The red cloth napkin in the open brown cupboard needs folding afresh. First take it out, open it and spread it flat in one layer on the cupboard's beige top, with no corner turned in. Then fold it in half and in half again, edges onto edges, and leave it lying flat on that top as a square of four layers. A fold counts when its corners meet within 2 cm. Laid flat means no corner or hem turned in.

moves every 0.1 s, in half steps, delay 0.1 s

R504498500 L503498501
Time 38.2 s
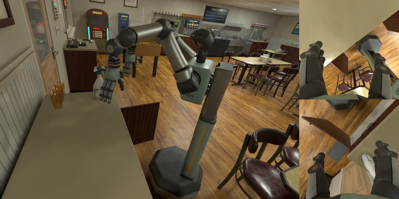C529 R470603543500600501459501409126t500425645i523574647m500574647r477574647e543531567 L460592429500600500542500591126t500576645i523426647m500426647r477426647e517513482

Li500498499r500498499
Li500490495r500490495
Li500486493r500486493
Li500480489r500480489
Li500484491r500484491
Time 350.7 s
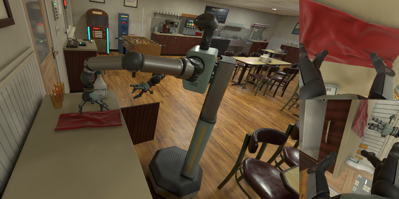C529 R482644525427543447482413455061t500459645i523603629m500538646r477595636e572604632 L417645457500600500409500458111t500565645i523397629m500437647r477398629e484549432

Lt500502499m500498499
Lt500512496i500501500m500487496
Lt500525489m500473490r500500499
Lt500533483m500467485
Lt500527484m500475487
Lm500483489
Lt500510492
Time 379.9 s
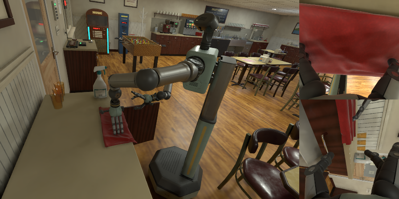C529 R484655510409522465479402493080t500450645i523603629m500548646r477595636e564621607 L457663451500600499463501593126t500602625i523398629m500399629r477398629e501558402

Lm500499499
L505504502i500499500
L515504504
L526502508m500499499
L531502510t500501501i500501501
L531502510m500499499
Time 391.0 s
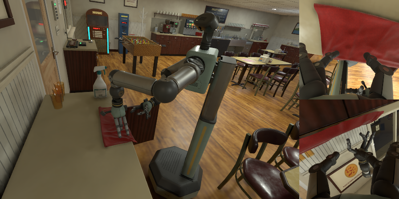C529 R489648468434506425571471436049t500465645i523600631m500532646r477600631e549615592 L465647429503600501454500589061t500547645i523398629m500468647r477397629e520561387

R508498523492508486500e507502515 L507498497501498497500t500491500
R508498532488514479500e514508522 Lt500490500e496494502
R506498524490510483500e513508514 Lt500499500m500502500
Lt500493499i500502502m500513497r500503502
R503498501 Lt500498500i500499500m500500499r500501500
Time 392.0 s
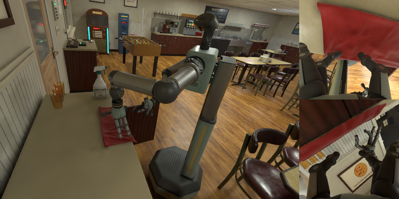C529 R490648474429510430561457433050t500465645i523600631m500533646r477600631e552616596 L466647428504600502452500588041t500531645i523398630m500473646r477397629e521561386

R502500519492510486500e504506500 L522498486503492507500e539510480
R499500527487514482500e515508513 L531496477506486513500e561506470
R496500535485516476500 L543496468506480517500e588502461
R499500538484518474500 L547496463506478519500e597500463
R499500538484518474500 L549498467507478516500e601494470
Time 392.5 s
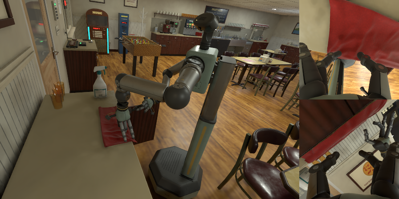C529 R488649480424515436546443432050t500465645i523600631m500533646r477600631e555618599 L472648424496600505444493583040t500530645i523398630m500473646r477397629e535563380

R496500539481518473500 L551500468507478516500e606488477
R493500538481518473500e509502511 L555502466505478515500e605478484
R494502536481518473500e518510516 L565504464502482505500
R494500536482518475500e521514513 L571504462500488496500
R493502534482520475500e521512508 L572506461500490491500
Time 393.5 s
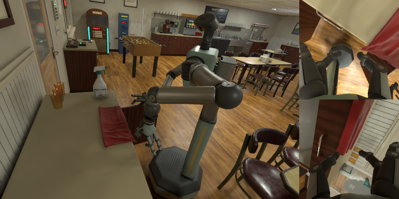C529 R483651498417534457489413452050t500465645i523600631m500533646r477600631e565624605 L506651404491599505424490564040t500530645i523398630m500473646r477397629e577554376

R486506528481522478500 L529540487497498493500e495502498
R488506527481522478500 L519546494495498494500
R489506525481520478500 L510548502496500495500
R487502525482518480500 L506546504496500495500
R492504521487514486500 L505538502497500497500
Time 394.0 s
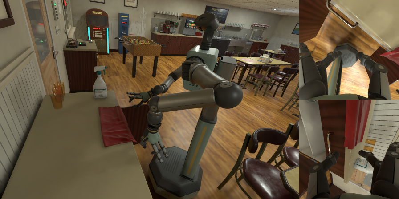C529 R479653506418546467462412472050t500465645i523600631m500533646r477600631e570627604 L513662401498600502422497562040t500530645i523398630m500473646r477397629e574554375

R498502514491510491500 L505528502497500497500
R501498506496506495500 L504514500
L503502501500500500500
R503498501
hold
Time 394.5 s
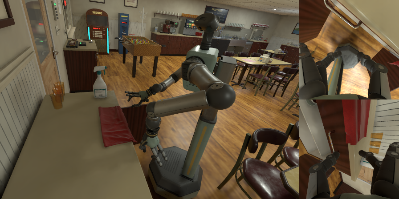C529 R478654509419550470453414482050t500465645i523600631m500533646r477600631e572629603 L514669401500600500422500562040t500530645i523398630m500473646r477397629e569555375

hold
L509510509500498500500
L514522516500496500500e499510498
L521532521501494502500
L524538524501492502500
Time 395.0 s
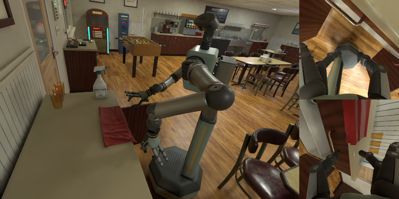C529 R478654509419550470453414482050t500465645i523600631m500533646r477600631e572629603 L515672403500600500421500561040t500530645i523398630m500473646r477397629e569556375

L521534523498492501500
L514524518498494501500
L509510509
L505502502
hold
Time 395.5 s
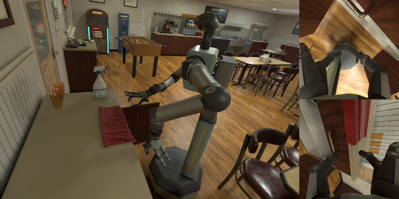C529 R478654509419550470453414482050t500465645i523600631m500533646r477600631e572629603 L519679407500600500418500557040t500530645i523398630m500473646r477397629e566558375

hold
hold
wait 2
R501502502498498501500 L501496502502492499500t500503500m500496500
R499504503497496503500 L501494502504482498500t500504500m500494500
R497506503498494505500 L501492502506474499500t500504500m500495500e515508500
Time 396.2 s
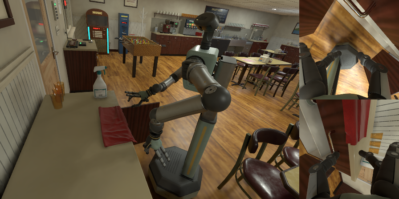C529 R478654509419550469453413482050t500465645i523600631m500533646r477600631e573629603 L519679407500600500416500555041t500530645i523398630m500472646r477397629e566558375

R497508503498494505500 L498490501508468499500e518506501
R496510506496494506500 L501488502508464499500e517508499
R496510506494492507500 L501488502507464497500
R494514507494490507500 L500488500507464497500
R494514505495488509500 L498488501508462499500
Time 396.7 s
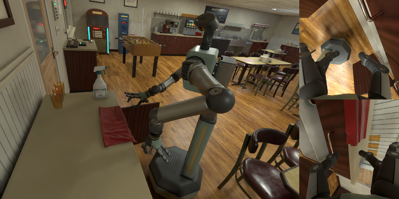C529 R476657510419545463459411482050t500465645i523600631m500533646r477600631e574629606 L519677407501600507404499528049t500534645i523398630m500467646r477397629e570559375

R492516506495488509500 L499490503508462499500
R494516507493488510500 L501490502508464499500e521508502
R493516508493488510500 L500490500508464499500e523512503
R493516508495490509500 L498490501509464500500e525508502
R492514506495490509500 L495490502510466502500e528510505
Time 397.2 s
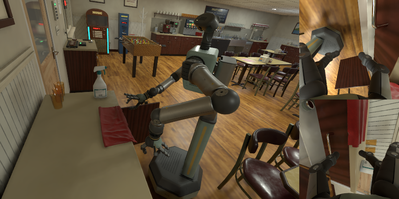C529 R473662511420536452468407483050t500465645i523600631m500533646r477600631e576628609 L518674407498599515400499493049t500534645i523398630m500467646r477397629e576560375

R494514505493488510500 L494490501511466504500
R493516508493488510500e495492502 L495490502511464506500
R493516508495488509500 L495492502512464508500
R494514505495490509500 L493492503512466508500
R494514505495490509500 L492492501512466508500
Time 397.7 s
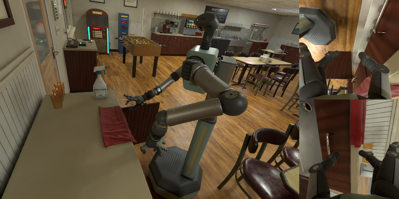C529 R471666512423527442478404485050t500465645i523600631m500533646r477600631e575627610 L515672408488597523408498460049t500534645i523398630m500467646r477397629e586562377

R494512505494490507500 L494492501511466506500e520486504
R494512507496492506500 L495492502511466506500e512470501
R496510506496494506500 L493492503511466506500e510472502
R497506503498494505500 L495492502510468507500e513480505
R501504502497494503500 L496494502507474506500e512484503
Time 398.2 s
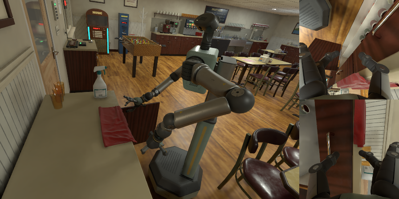C529 R469670513426519435485402488050t500465645i523600631m500533646r477600631e574627609 L512671408474593527426499433049t500534645i523398630m500467646r477397629e591559379

R501504502 L498494501506482504500e505488502
L500496500503490503500
hold
L501498502
hold
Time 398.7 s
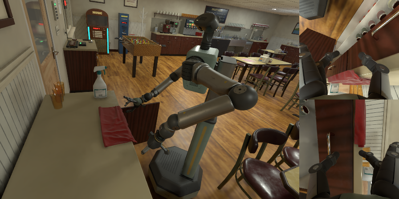C529 R468671513428517433487401489050t500465645i523600631m500533646r477600631e573627608 L511670408467591527437500422049t500534645i523398630m500467646r477397629e593557380

hold
hold
R500498500 L504474500500502491500t500496500m500503500e480464494
L504448498499504483500t500495500m500505500e453436493
R500498500 L498426501499508474500t500495500e442432493
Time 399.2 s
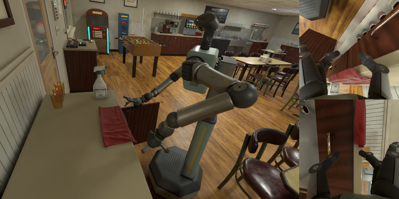C529 R468671513428517433487401489050t500465645i523600631m500533646r477600631e573627608 L512666408471592527436503423047t500533645i523398630m500468646r477397629e592554379

R500500500 L485418507499506470500t500495500m500505500e436452494
L458426519498494477500t500497499i500499499e437480491
R502498499 L428444530498480486500t500489497i500501501m500517496r500503503e429506488
R502496499 L411460536499474492500t500498500i500499499m500502500r500500501e418518489
R499498498 L406470540499472494500t500493499i500500499m500509498r500502502e410526490
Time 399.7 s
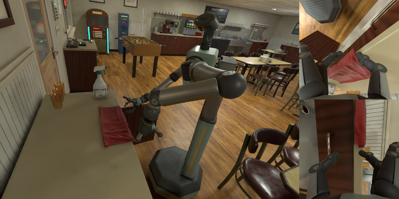C529 R468671513428517433487401489050t500465645i523600631m500533646r477600631e573627607 L500649413488596526443514419028t500525644i523399631m500479645r477398630e575544377

L408478544498470495500t500503501i500498498m500494502r500499499e407530493
R501498497 L414482543496466495500i500497497e405530503
L429486543495464494500i500496496r500497497
R502498499 L445490542495464494500
R500496500501500502500 L454494540495464494500i500497497
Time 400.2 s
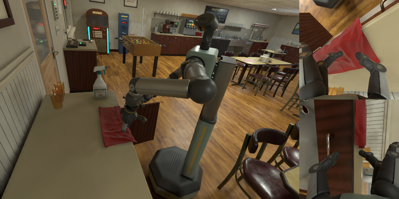C529 R467671512428517433487402489050t500465645i523600631m500533646r477600631e572628607 L477644424487597519471515406033t500526644i523400632m500476647r477400631e551551376

R501498497 L459496540492464493500i500498498m500499500
R501498497 L459498540492462493500r500496497
R501500497 L457498541494462492500
R499498498 L459498540495462494500r500497498
R499498498 L461496540493464494500i500498498
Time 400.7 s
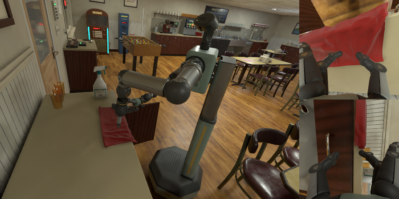C529 R467671511428517433488401488050t500465645i523600631m500533646r477600631e572628606 L465644434489599510506511401034t500526644i523401633m500475647r477397629e531558382

R501498497 L464496536493468494500
R501498497 L466498533495470494500r500501501e437516539
Re497496493 L469500534495470494500i500495496e438500543
R499498498e498500496 L466498537495468494500e436486548
Re493504499 L462496537493464494500e436480553
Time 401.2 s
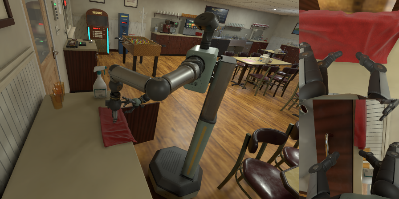C529 R466671511428517433488401488050t500465645i523600631m500533646r477600631e572627605 L455644443494600502535505406034t500526644i523402633m500475647r477398630e513562392

R499498498 L464498538495464494500e441484555
L470500540498464495500i500498498e450484551
R501498497 L474502540498462496500e457484546
L475504537499462498500e462480543
R501498497 L476504539499462498500i500497498e464476547
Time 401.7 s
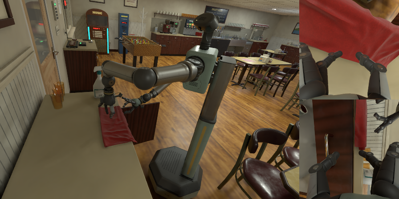C529 R465671510428517433488401488050t500465645i523600631m500533646r477600631e571627605 L446645454499600498565499424034t500526644i523399631m500475647r477398629e499557405

L477504541499462498500e467474548
R501498497 L478504538499464498500i500498498e469476549
L478504538500464500500e473480547
R501498497 L478504538502462499500e471492552
L478504538501462497500
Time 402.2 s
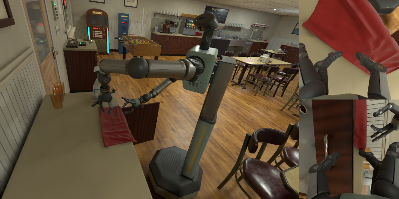C529 R465671509428517433488401488050t500465645i523600631m500533646r477600631e570628604 L439647464501600498587498452034t500526644i523397629m500475647r477398629e490551418

R499498498 L476504539501462497500
L476506539499462498500
L478506538499462498500e478502554
R502496499 L478504538499464498500e480494557
L478502538499464498500
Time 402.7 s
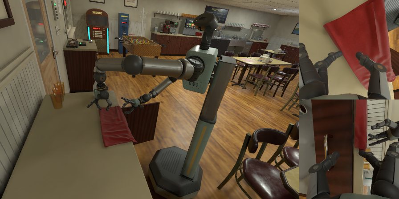C529 R464671509428517433487401488050t500465645i523600631m500533646r477600631e570628603 L431649474505600499599495486034t500526644i523397629m500475647r477398629e484552431

R502496499 L478502538501462497500
R500500500 L480506538502462499500
L482504532500468500500
R502498499 L487502525499476498500
L492500517500484500500
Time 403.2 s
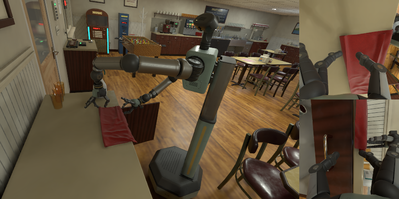C529 R464671508428517433488401488050t500465645i523600631m500533646r477600631e570628603 L425650484507600502598493518034t500526644i523397629m500475647r477398629e480554443

L498498510
hold
hold
L504498500500500500500
hold
hold
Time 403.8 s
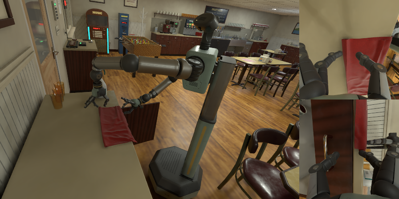C529 R464671508428517433488401488050t500465645i523600631m500533646r477600631e570628603 L424651485507600502597493523034t500526644i523397629m500475647r477398629e479555446

R500498500 L495508504
R497496497 L490520507
R497496497 L486524508
R497496499 L489522509
L496512506
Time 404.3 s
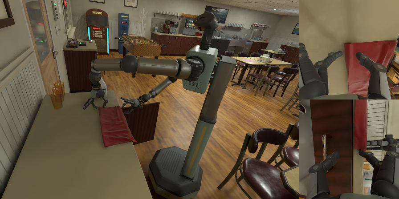C529 R463671508428517433487401488050t500465645i523600631m500533646r477600631e569628602 L421655487507600502597493523034t500526644i523397629m500475647r477398629e478558451

R502496499 L503502501498500501500
hold
hold
L503498501
R500498500 L503500501
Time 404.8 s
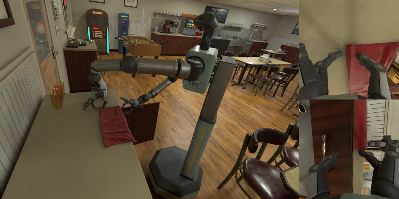C529 R463671508428517433488401488050t500465645i523600631m500533646r477600631e569628602 L421656487507600501597493523034t500526644i523397629m500475647r477398629e478559453

hold
R499498498 L504502500
hold
R501498497 L504502500
hold
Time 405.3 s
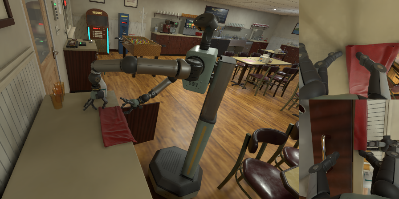C529 R462671507428517433488401488050t500465645i523600631m500533646r477600631e568628602 L421657487507600501597493523034t500526644i523397629m500475647r477398629e478560453

R500498500
hold
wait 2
L505500502
R502500499
hold
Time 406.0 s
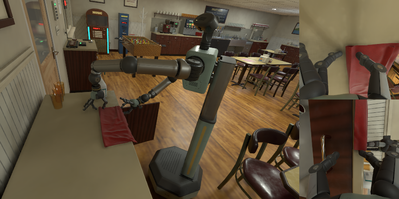C529 R462671507428517433488401488050t500465645i523600631m500533646r477600631e568628601 L421657487507600501597493523034t500526644i523397629m500475646r477398629e478560453

R499498498 L503502501
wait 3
Lm500498501
R502498499
R499500498
hold
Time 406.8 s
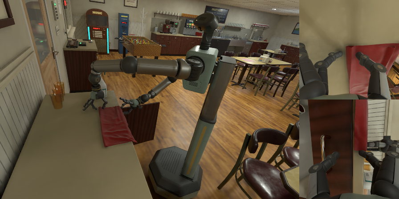C529 R461671506428517433488401488050t500465645i523600631m500533646r477600631e568628600 L421657487506600501597494523033t500526644i523397629m500476646r477398629e478560453

hold
R502498499 Lm500497502
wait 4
R500498500 Lm500496501
R499498498
R499498498 L504500500
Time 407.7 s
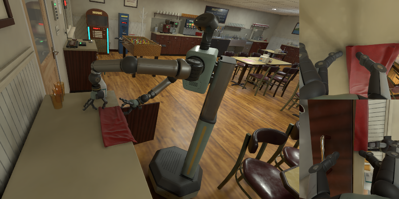C529 R461672506428517433488401488050t500465645i523600631m500533646r477600631e567628600 L421657487506600501597494523033t500526644i523397629m500476647r477398629e478560453

hold
Lm500496501
Rm500500501 Lm500496501
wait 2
R503498503 L504500500501500502500m500496501
R506498504m500501500 L504500500499500503500
R504498505 L504500500500500504500
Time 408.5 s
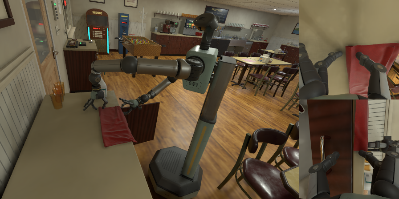C529 R461671506428517433488401488050t500465645i523600631m500533647r477600631e567628599 L421657487506600501597494523034t500526644i523397629m500475647r477398629e478560453

R502498504 L504500500500498504500
R496498502 L504498500500498504500m500496501
R496496500 L503498501499500503500m500496501
hold
hold
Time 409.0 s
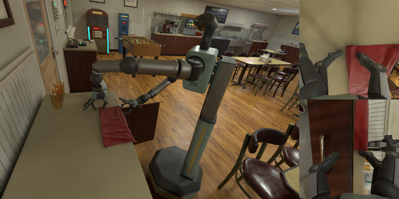C529 R461671506428517433488401488050t500465645i523600631m500533646r477600631e567628600 L421657487502600501597497524036t500526644i523397629m500473647r477398629e478559450

Lm500499500
hold
Lm500501500
hold
R500498500 L504500500
Lm500502500
L504502500
hold
Rm500502501 Lm500503500
R499498498
hold
Lm500503499
hold
L504500500499500503500
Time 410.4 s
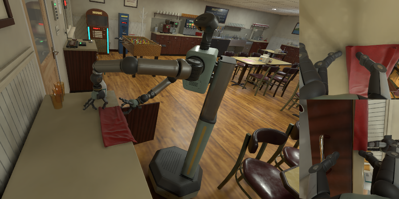C529 R460671506428517433488401488049t500465645i523600631m500532646r477600631e567628599 L421657487502600501597498524035t500526644i523397629m500475647r477398629e478559450

Rm500503501 L504500500499500507500m500502500
L504500500498500510500
R500498500 L504500500498500510500m500500501
L503500501497500508500m500499501
R499498498 Lt500501501
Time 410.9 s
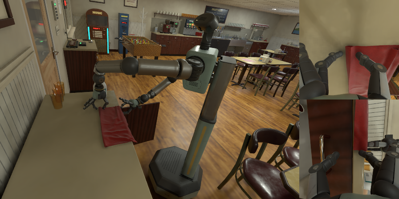C529 R461671506428517433488401488049t500465645i523600631m500533647r477600631e567628599 L421657487496600499597504524033t500526644i523397629m500476647r477398629e479559446

Rm500503501 Lm500499500
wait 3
Lt500497501m500504500
Lt500496500m500506500
Rm500504501 Lt500495500
Lt500495500m500505500
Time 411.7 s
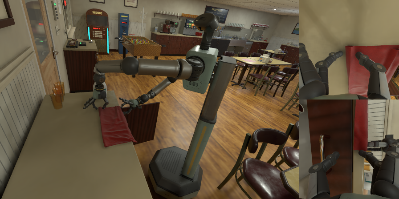C529 R461671506428517433488401488049t500465645i523600631m500533647r477600631e567628599 L421657487495600499597505524030t500525645i523397629m500478647r477398629e479559445

L502502499t500495500
Lt500498500m500504499
Lt500492497i500504504m500514495r500502502
L500500500t500486495i500506505m500522491r500506505
Li500506505m500519492r500508507
